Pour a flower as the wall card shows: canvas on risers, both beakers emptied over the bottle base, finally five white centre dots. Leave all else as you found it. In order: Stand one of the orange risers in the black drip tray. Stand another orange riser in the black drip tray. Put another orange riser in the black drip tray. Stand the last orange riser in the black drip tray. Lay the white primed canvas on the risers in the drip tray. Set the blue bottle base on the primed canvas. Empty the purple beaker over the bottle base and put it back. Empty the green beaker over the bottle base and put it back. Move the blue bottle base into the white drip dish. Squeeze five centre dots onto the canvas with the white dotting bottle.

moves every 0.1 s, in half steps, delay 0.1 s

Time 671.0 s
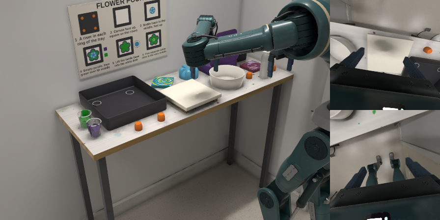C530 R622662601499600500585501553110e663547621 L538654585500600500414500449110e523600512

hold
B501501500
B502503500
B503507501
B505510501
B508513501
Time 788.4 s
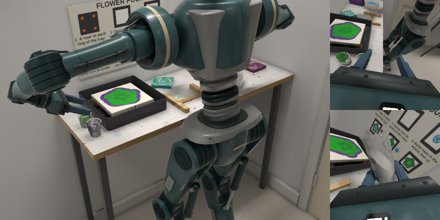C530 R499642615404511527511427568047e621603615 L430644505578549540545500411072e430580433

R378502440437472509500e403544530
R381504439438472505500e398544520
R379502438439472500500
R381504442440474496500
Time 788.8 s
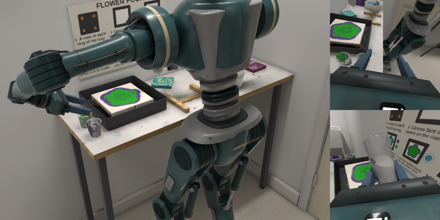C530 R473642602401511501497466594047e600613621 L430644505578549540545500411072e430580433

R379506441440474493500
R382510443445476490500
R388512446449478488500
R409512458459482489500
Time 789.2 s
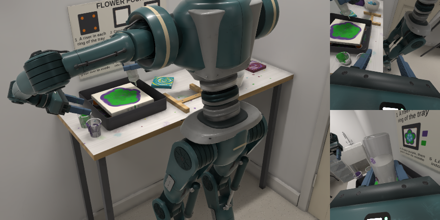C530 R447643589403511477478508597047e576624619 L430644505578549540545500411072e430580433

R434510472474488491500
R466506487487494494500
R490504496
hold
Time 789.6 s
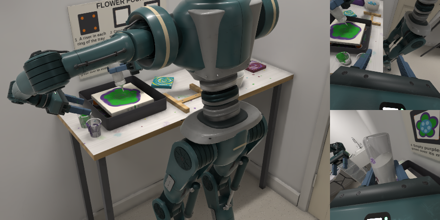C530 R436645584406512467471526592047e561627614 L430644505578549540545500411072e430580433

hold
hold
R500500500
hold
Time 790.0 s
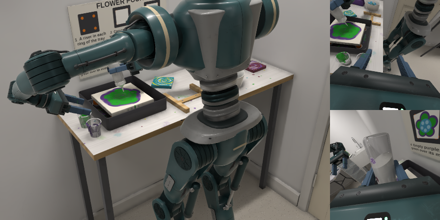C530 R436645584406512467471526592047e561627614 L430644505578549540545500411072e430580433

R500502500
hold
hold
hold
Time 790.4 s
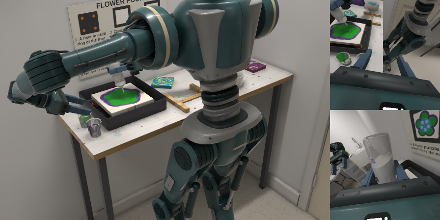C530 R436645584406512467471526592047e561628614 L430644505578549540545500411072e430580433

R500514503
R499526507e505530476
R500520506
hold
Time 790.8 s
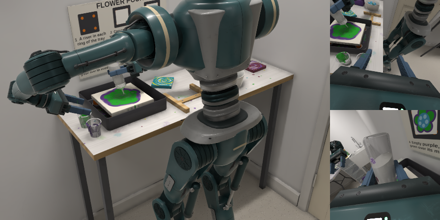C530 R436649585406512467471526592047e562632610 L430644505578549540545500411072e430580433

hold
hold
hold
hold
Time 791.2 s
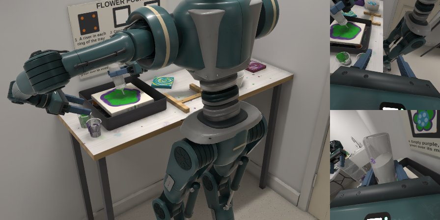C530 R436649585406512467471526592047e562632610 L430644505578549540545500411072e430580433

R500498500
hold
R500498500
hold
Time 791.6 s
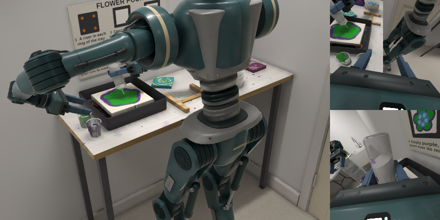C530 R436649585406512467471526592047e562632610 L430644505578549540545500411072e430580433

hold
R500498500500500500508
hold
R500500500
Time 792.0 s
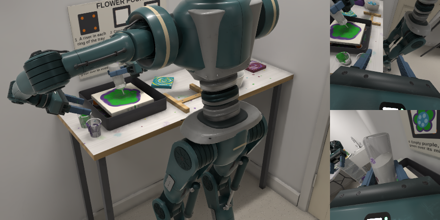C530 R436648585406512467471526592047e562631611 L430644505578549540545500411072e430580433

hold
hold
hold
hold
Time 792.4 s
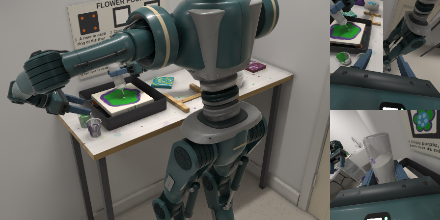C530 R436649585406512467471526592047e562632610 L430644505578549540545500411072e430580433

hold
R500498500500500500509
R500498503
R501500520
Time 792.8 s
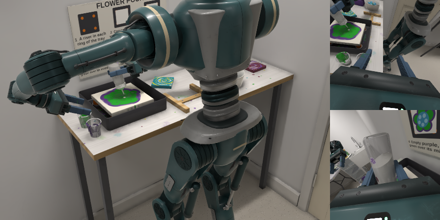C530 R436648585406512467471526592047e562631611 L430644505578549540545500411072e430580433

R501502535
R502502528500500500509
hold
hold
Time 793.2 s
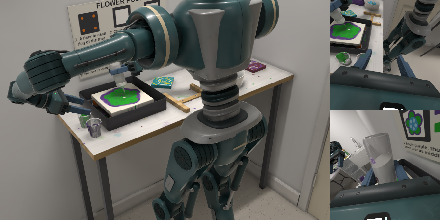C530 R436649590406512467471526592047e562632610 L430644505578549540545500411072e430580433

hold
hold
R500498500500500500508
hold
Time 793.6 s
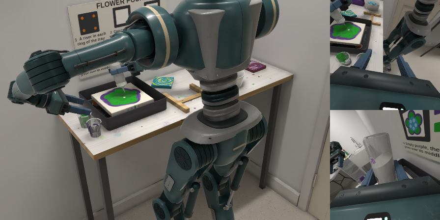C530 R436649590406512467471526592047e562632610 L430644505578549540545500411072e430580433

hold
hold
hold
hold
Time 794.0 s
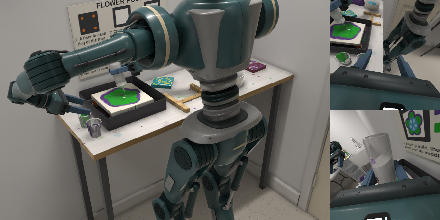C530 R436649590406512467471526592047e562632610 L430644505578549540545500411072e430580433

R500500500500500500509
R497500500
R482500506
R467498511
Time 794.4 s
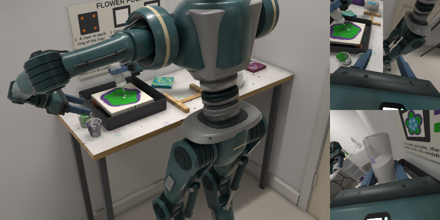C530 R436649590406512467471526592047e562632610 L430644505578549540545500411072e430580433

R474498509500500500509
hold
hold
hold
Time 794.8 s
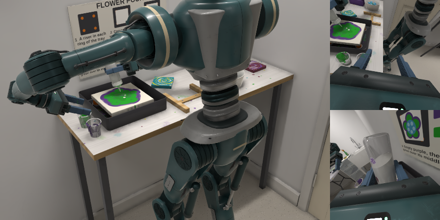C530 R431649592406512467471526592047e558632609 L430644505578549540545500411072e430580433

hold
hold
R500500500500500500508
hold
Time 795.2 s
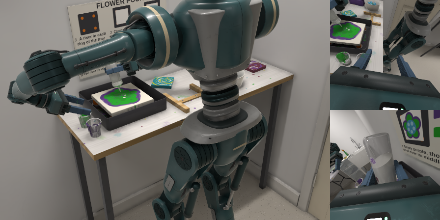C530 R431649592406512467471526592047e558632609 L430644505578549540545500411072e430580433

hold
hold
hold
R500498500500500500509
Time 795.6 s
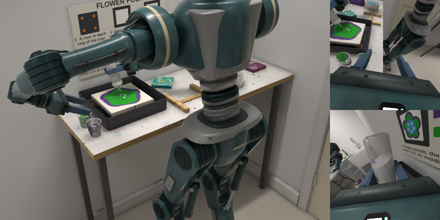C530 R431649592406512467471526592047e558632609 L430644505578549540545500411072e430580433

R498498499
R489500485
R480500475
R484500478500502500509
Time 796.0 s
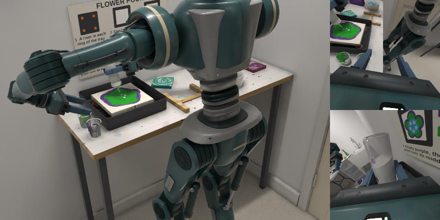C530 R430649590406512467471526592047e557632609 L430644505578549540545500411072e430580433

hold
R500500500500500500500
hold
hold
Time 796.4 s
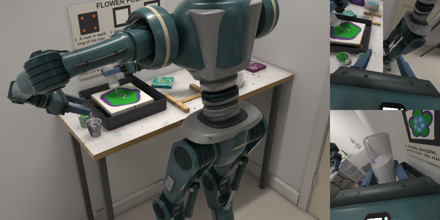C530 R428649588406512468471526592047e555632608 L430644505578549540545500411072e430580433

R500498500500500500507
hold
hold
hold
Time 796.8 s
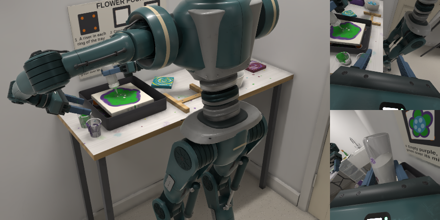C530 R428649588406512468471526592046e555632608 L430644505578549540545500411072e430580433

R501500498
hold
R500500500
hold
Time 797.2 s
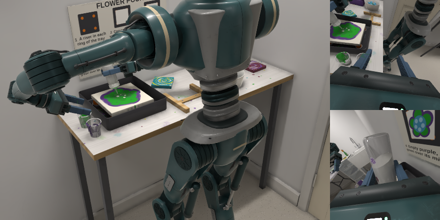C530 R428649588406512468472526592046e555632608 L430644505578549540545500411072e430580433

hold
R500500500500500500509
R503500497
R512500484
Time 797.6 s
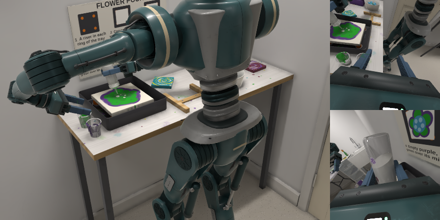C530 R428649588406512468471526592047e555632608 L430644505578549540545500411072e430580433

R519500472500500500509
R514498478
R505500491500500500509
hold
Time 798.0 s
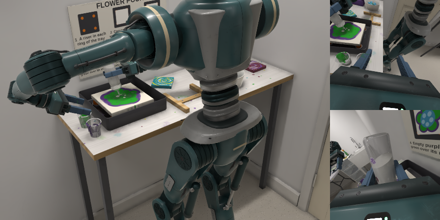C530 R431649584406512468472526592047e557632609 L430644505578549540545500411072e430580433

R500500500
R500498500500500500507
hold
hold
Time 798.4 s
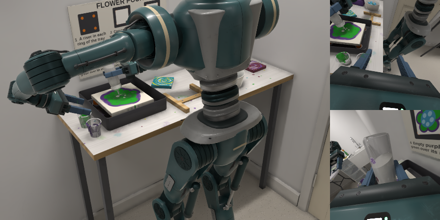C530 R431649584406512468472526592047e557632609 L430644505578549540545500411072e430580433

hold
hold
hold
R500500500500500500509
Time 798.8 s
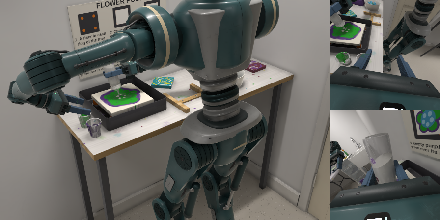C530 R431649584406512468472526592046e557632609 L430644505578549540545500411072e430580433

R500498500
R500488500
R502476501500500500509
R502470501
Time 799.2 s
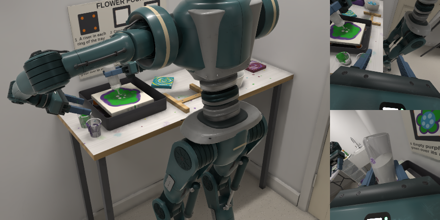C530 R431647584406512468472526592047e557630611 L430644505578549540545500411072e430580433

R500472500500500500509
R500482500
R500492500
hold
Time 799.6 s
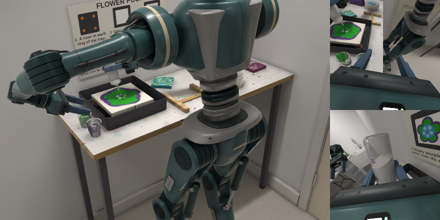C530 R431643584406512468472526592047e557626613 L430644505578549540545500411072e430580433

hold
R499506510
R501514520
R502520525
